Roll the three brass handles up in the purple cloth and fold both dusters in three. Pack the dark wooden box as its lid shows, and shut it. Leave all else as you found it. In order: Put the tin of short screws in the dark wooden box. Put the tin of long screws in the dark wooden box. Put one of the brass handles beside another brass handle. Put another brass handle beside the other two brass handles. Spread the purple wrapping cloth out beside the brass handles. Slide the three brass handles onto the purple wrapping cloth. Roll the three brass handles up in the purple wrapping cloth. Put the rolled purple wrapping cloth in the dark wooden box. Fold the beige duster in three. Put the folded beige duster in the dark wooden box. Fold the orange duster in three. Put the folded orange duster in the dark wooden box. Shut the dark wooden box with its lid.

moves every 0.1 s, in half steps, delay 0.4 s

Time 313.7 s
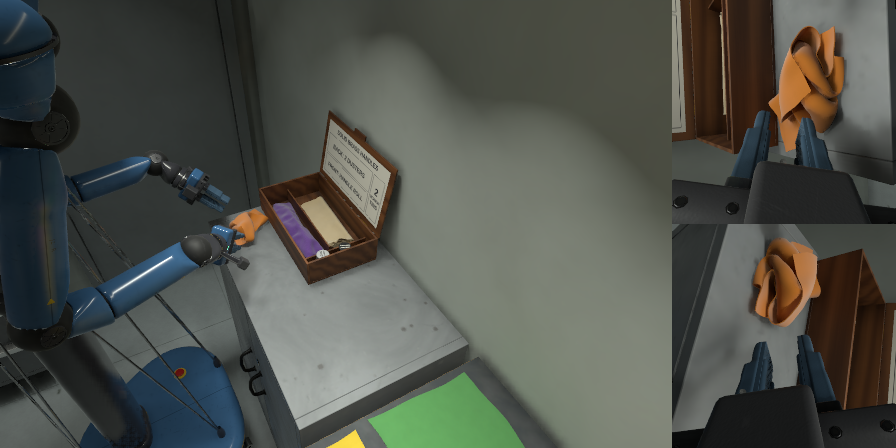C541 R428704470518558580524419553025e371651361 L415699502581558488441581498026e310650456

hold
L498500499500502500500
hold
hold
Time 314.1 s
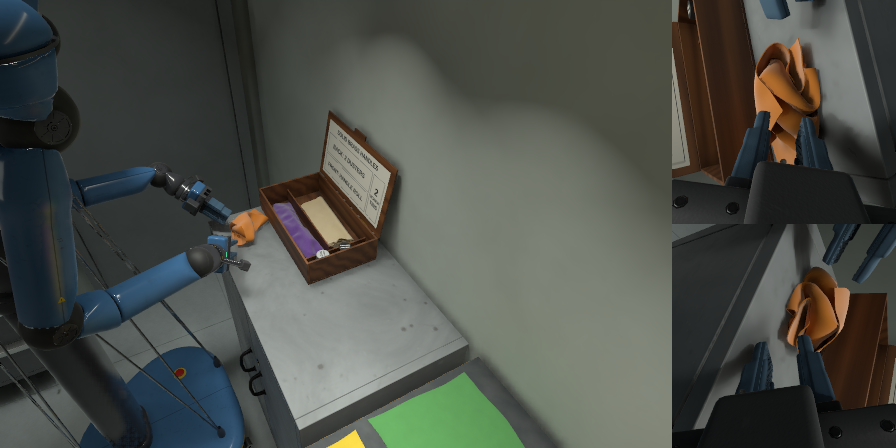C541 R424712473511556582507417556025e374652362 L416706498581556482445583512026e311651457

R501506502498492499503 L506498500500498500503
R502512507498482499494 L511498497
R501510511500478500500 L512500495
R499508510500476500491 L511500497
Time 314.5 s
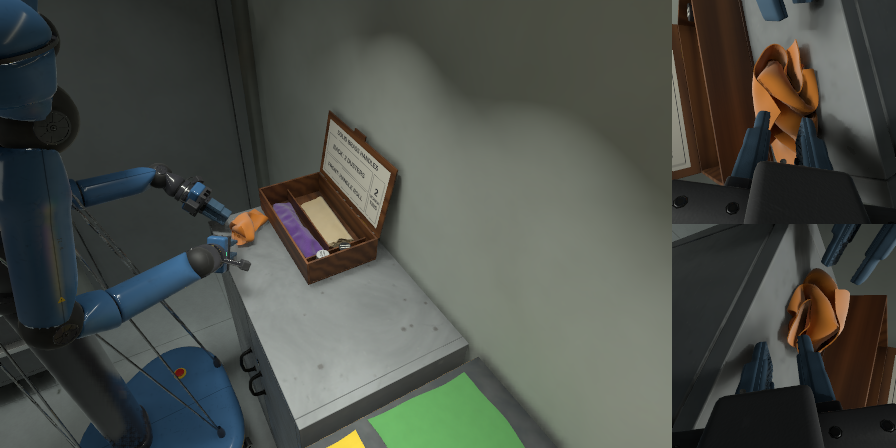C541 R423711472511556582508417556025e373652363 L415706498581556482446583512026e311651457

R500506508500478500500 L511500499500502500495
R501504511500480500500 L509500498
R500502513500486500500 L507498498
R500502513 L505498497500500500505
